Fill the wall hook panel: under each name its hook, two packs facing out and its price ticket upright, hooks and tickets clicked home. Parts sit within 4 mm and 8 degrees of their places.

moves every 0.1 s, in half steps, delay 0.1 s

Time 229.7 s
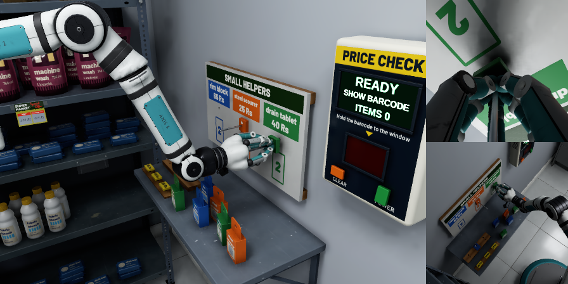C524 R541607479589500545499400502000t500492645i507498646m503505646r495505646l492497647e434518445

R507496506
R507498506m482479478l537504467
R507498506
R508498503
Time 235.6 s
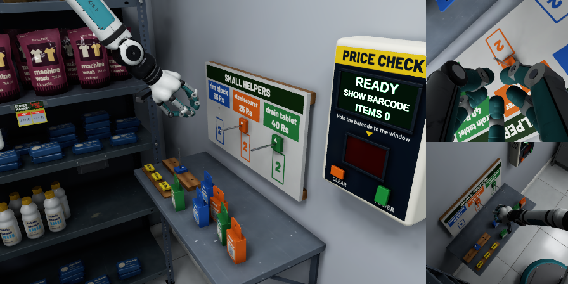C524 R483585507557576532569435532022t500481646i518494647m511515646r488515647l482494646e390459455

R469522575490492522500
R471532574488494523500
R472544580486494523500
R475556583483496527500
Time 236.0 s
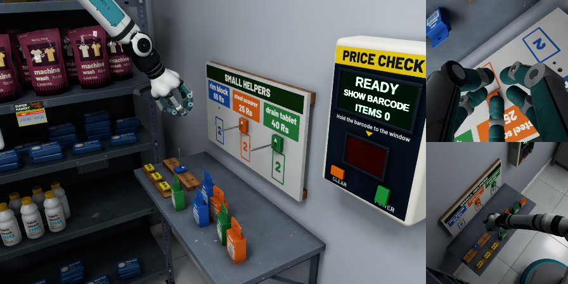C524 R476591524542587527577451541022t500481646i518494647m511515646r488515647l482494646e391463464

R477564582483496527500
R481570576484498524500
R482574569484498524500
R483580562484500524500
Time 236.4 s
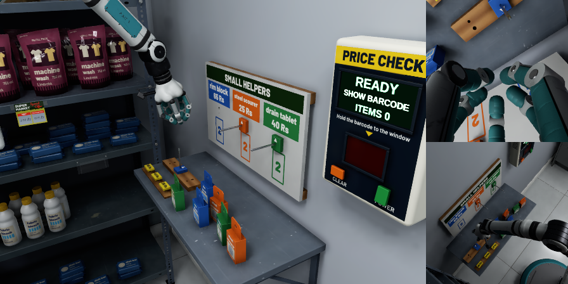C524 R471607542523596515584473547022t500481646i518494647m511515646r488515647l482494646e398477479

R487588551486500523500
R491590539487502521500
R493586525488504518500
R497570512493504514500
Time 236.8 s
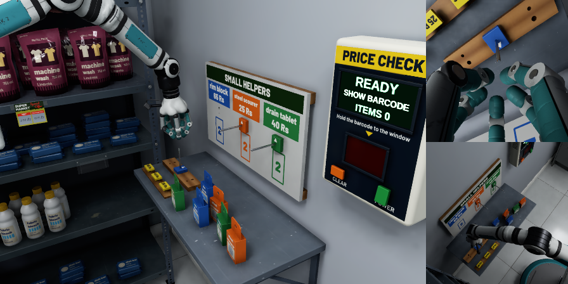C524 R468627552506600503587493549022t500481646i518494647m511515646r488515647l482494646e405499492

R499546503498502510500
R499524498498500505500
hold
hold
